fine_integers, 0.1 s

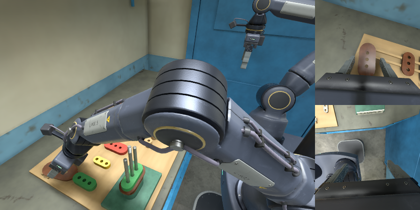R 199 -320 288, 0 0 -100, 0 -100 0, 110. L 675 323 62, 62 15 -77, 23 -97 0, 70. Base. Camera 250 502 534, 34 -76 -56, -91 -42 2
19898,-32020,28847,-31412,11,29,11000,67544,32275,6156,-28662,-3418,-10246,6970,0,0,0

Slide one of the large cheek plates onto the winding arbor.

19907,-32015,28849,-31413,10,16,11000,67503,32285,5418,-28684,-3414,-10149,6970,11,4,-1
